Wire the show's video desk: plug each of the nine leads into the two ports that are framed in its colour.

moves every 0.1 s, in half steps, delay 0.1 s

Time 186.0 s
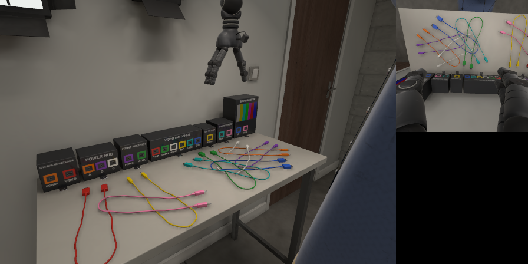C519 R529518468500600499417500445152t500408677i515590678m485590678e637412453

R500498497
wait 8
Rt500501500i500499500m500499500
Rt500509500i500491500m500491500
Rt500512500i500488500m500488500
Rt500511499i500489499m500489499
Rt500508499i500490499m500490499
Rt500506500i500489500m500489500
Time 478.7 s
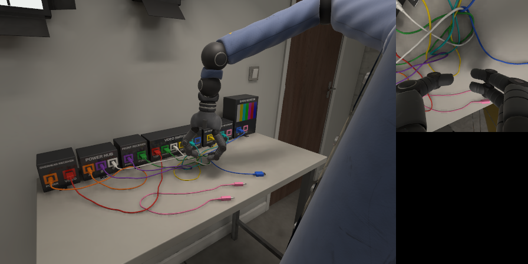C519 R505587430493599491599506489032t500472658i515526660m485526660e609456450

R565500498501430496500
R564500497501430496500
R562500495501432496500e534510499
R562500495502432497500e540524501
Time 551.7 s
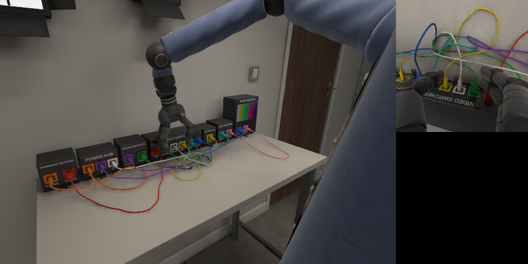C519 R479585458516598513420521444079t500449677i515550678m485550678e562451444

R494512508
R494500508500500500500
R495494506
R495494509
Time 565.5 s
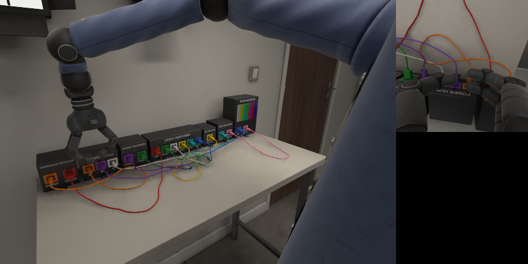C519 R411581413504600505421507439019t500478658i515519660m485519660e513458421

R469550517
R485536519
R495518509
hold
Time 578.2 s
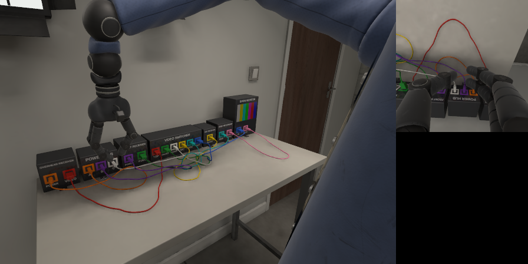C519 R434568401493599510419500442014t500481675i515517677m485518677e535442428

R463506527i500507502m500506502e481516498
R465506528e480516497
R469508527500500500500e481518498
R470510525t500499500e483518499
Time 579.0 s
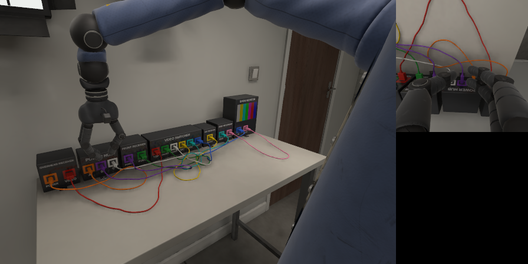C519 R421573413494599509418500443021t500477677i515521678m485521678e527448426

R483516515500500500500e484522500
R486516515e486522502
R489518511e487518500
R489518511
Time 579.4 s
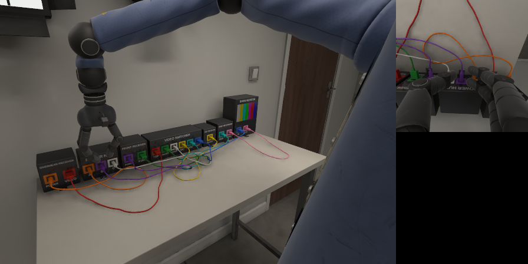C519 R418577417494599509418500443021t500477677i515521678m485521678e524452426

R488516509
R491514508
R492514507
R493516505
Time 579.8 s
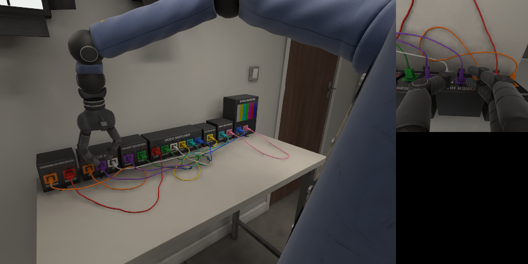C519 R415581419494599509418500443021t500477677i515521678m485521678e522454426

R493516505
R494514508
R496510505
R497504500
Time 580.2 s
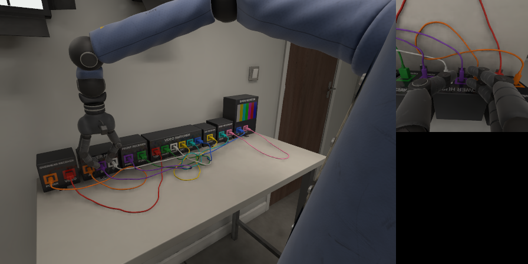C519 R414585421494599509418500443021t500477677i515521678m485521678e520457426

hold
hold
hold
R500508497498500503500t500501500i500499500m500499500
R501520498496500505500
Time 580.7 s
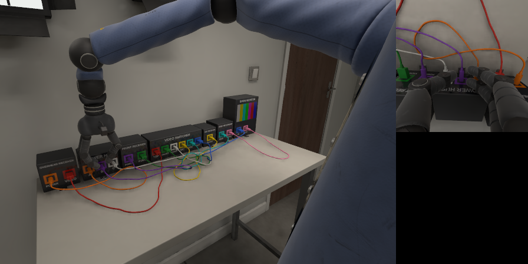C519 R414585421494599509418500443021t500477677i515521678m485521678e520458426

R502526501495498506500
R500524500497498508500
hold
R500502497
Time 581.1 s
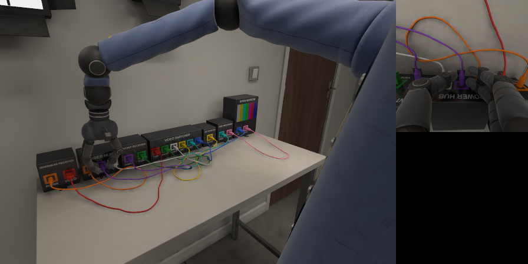C519 R414591422489599506418495442019t500478677i515520678m485520678e523462430

hold
Rt500504500i500496500m500497500
Rt500505500i500495500m500496500
Rt500505500i500495500m500496500
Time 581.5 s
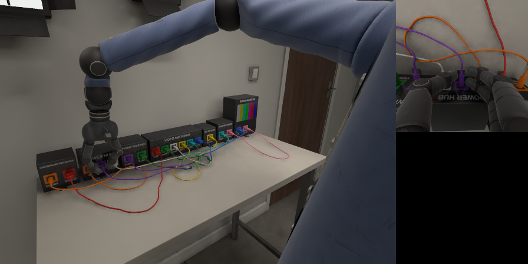C519 R414591422489599506418494442016t500480677i515519678m485519678e524463431

Rt500505500i500495500m500496500
Rt500505500i500495500m500496500
Rt500502500i500495500m500496500
Rt500499500i500495500m500501500
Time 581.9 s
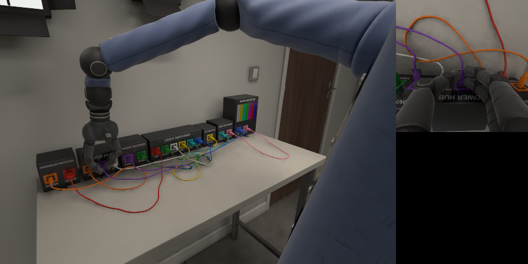C519 R414591422489599506418494442006t500485677i515512678m485515678e524463431

Ri500495500m500501500
Rt500516493i500490495m500488495
Rt500529485i500481489m500478490
Rt500528485i500481489m500479490
Rt500522488i500484492m500482492
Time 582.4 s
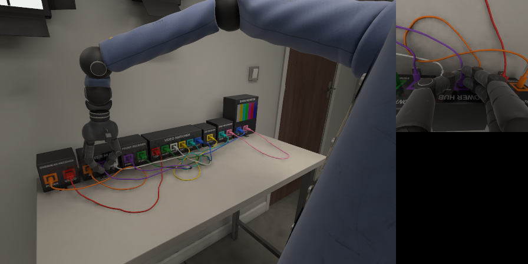C519 R414591422489599506418494442000t500488676i515508677m485514677e524463431

R500502497t500513494i500489495m500488496
hold
Rt500508497i500491496m500490497
Rt500505498i500494497m500493497
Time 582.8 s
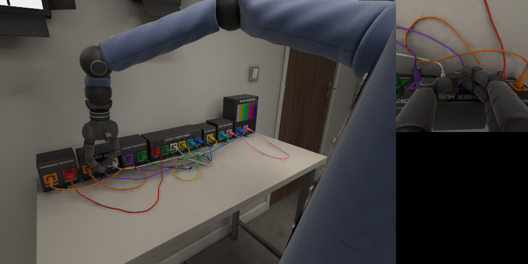C519 R414590421489599506418494442000t500495673i515507677m485510677e524463431

Rt500502500i500496499m500496499
Rt500500501i500498499m500497499
Rt500496501i500501500m500501500
Rt500490503i500508501m500506501
Rt500485503i500513501m500509501
Rt500486503m500510501
Rt500491501m500507501
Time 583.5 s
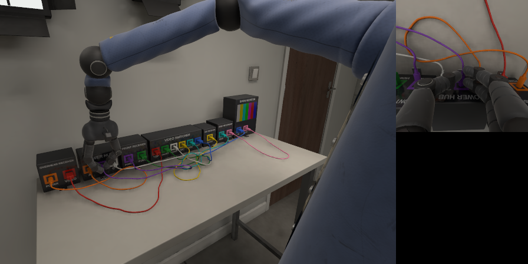C519 R414591422489599506418494442007t500485676i515514678m485515678e524463431

Rt500497500m500503500
hold
Rt500501500m500499500
R497502500
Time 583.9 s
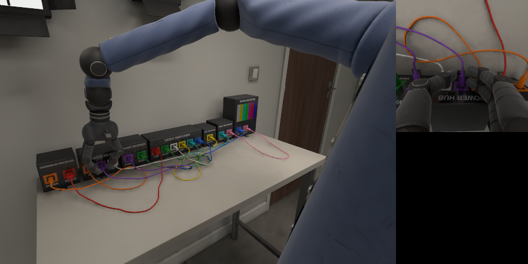C519 R414591422489599506418494442021t500477677i515520678m485521678e524463431

R496506502e492504497
hold
R500500497
hold
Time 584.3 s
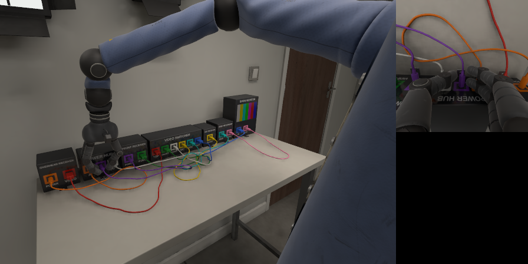C519 R414592422489599506418494442019t500478677i515520678m485520678e523463430

Rt500505500i500496500m500495500
Rt500505500
Rt500505500i500496500m500495500
Rt500505500i500495500m500499500
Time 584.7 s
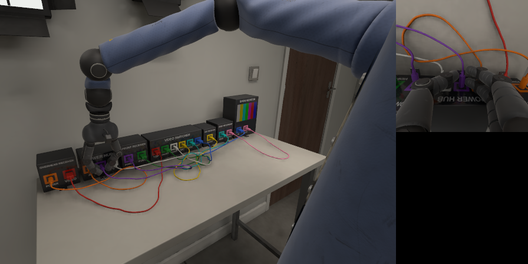C519 R414592422489599506418494442012t500483677i515517678m485517678e523463430

Rt500501500
Ri500495500m500500499
Ri500495500
Ri500498500
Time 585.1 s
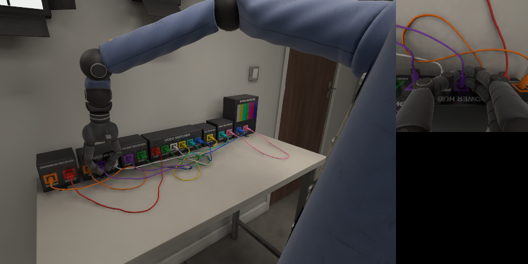C519 R414592422489599506418494442009t500483677i515513678m485517678e523463430

Rt500515494i500491496m500489497
Rt500528486i500481490m500479491
Rt500537478i500472485m500471486
hold
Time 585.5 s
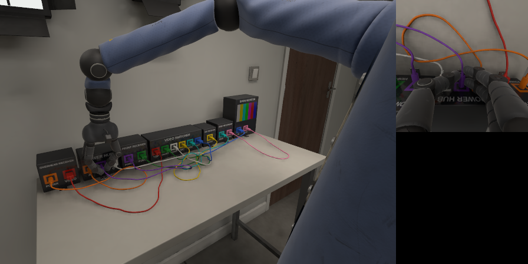C519 R414592422489599506418494442005t500486676i515511678m485515677e523463430

hold
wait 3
R496496502
R492496507t500536478i500472485m500471486
R491496511
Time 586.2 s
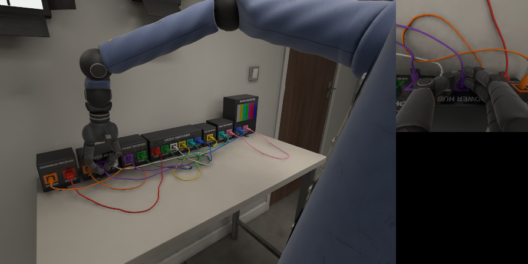C519 R414592422489599506419494442004t500487676i515511678m485515677e523463430

R490496513
R490498513
R490500513
hold
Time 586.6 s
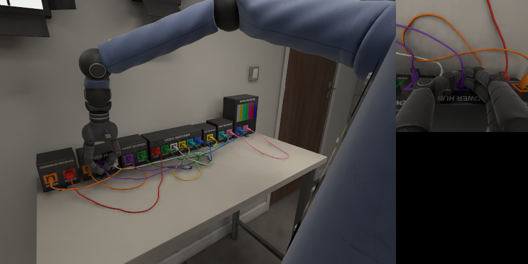C519 R413592422490599505419495442004t500487676i515511678m485515677e522464430

R490498513
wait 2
R492496514
R490494515
R492492517
R492490517
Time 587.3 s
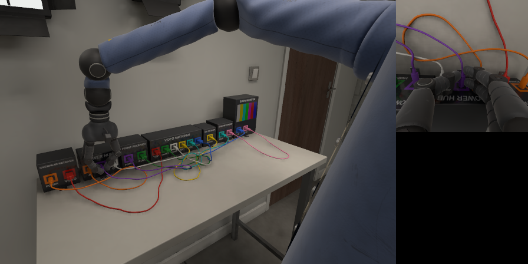C519 R413592422490599505419495442004t500487676i515511678m485515677e522464430

R490492515
R489494514
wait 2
R494496508
R497498500t500535478
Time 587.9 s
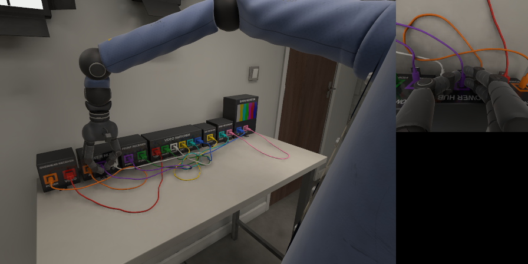C519 R414592423490599505419495442004t500487676i515511678m485515678e522464430

Rt500526485i500480490m500478490
R499496502t500508496i500496497m500493497
Rt500494500i500507500m500503500
Rt500492501i500509501m500504501
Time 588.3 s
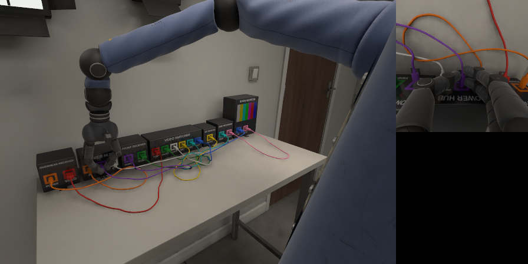C519 R414592422489599505419494442005t500486676i515512677m485516678e523463430

Rt500492501i500508501m500504500
Rt500496501i500504501m500503500
Rt500499500i500501500m500501500
R501494496t500498500
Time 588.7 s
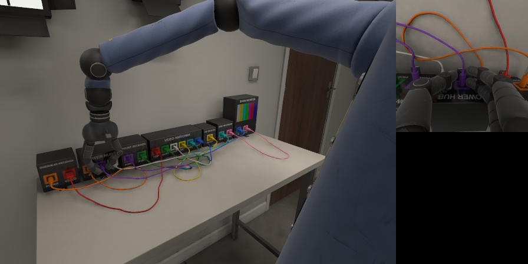C519 R413592423489599506418494442019t500479676i515520678m485520678e523463431

R502476494
R505454487t500495500i500504500m500504500
R518430471t500488500i500513500m500513500e517460495
R536418454t500482500i500520500m500520500e531444496
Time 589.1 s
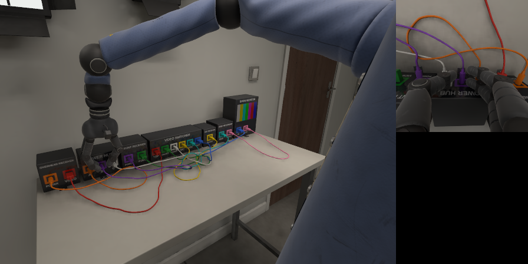C519 R414587422489599506418494442022t500476676i515521678m485521678e525460430

R567418451i500516500e555442508
R596432458501500498500t500499500i500502500m500502500e578450520
R620454480t500496500i500504500m500504500e596462530
R632472497501500498500t500488500i500512500m500512500e607474536
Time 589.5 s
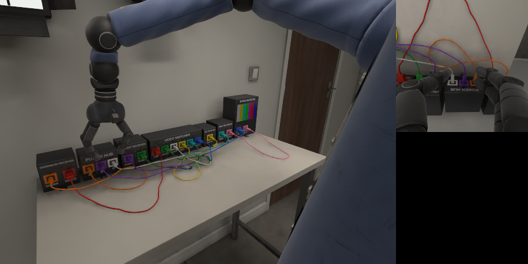C519 R427571413489599507418495442055t500461677i515538678m485538678e537448432

R635486506t500486500e612482535
R636486508502500497500t500491500
R637486506502500497500
R639486507502500497500e624490523
